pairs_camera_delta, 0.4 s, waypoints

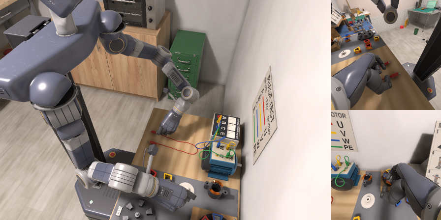R 61 269 747, 37 28 89, 83 33 -45, 9, tips 17 30 106, 18 64 108, 6 44 74, -10 41 66, -21 39 60. L -31 96 1101, -46 48 75, 34 -69 64, 9, tips 18 -30 106, 18 -65 107, 7 -44 74, -10 -40 66, -21 -39 60. Base. Camera 1743, 1 -67 -74

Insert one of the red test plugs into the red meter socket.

R: position x=-1 y=+0 z=+0 grip=+1 index index_x=+0 index_y=+0 index_z=+0 middle middle_x=+0 middle_y=+0 middle_z=-1 ring ring_x=+0 ring_y=+0 ring_z=-1 little little_x=+0 little_y=+0 little_z=-1 | L: position x=-23 y=+26 z=+41 rotation rx=+0.9 ry=-0.6 rz=+1.3 grip=+1 thumb thumb_x=+0 thumb_y=+1 thumb_z=+0 index index_x=+0 index_y=+0 index_z=+0 middle middle_x=+0 middle_y=+0 middle_z=+0 ring ring_x=+0 ring_y=+0 ring_z=+0 little little_x=+0 little_y=+0 little_z=+0 | base forward=+0 left=+0 turn_left=+0.0
